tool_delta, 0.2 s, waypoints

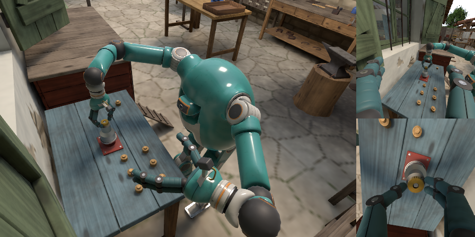R -302 691 708, 0 100 -1, -65 -1 -76, 35, tips 0 -27 146, 12 26 147, -12 25 147. L -15 400 301, -78 7 62, 62 -2 78, 126, tips 0 75 145, 12 -74 147, -12 -74 147. Base. Camera 852, 4 68 73, 100 -6 0

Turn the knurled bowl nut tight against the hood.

R500500500500500458501t500500500i500500500m500500500 L500500500
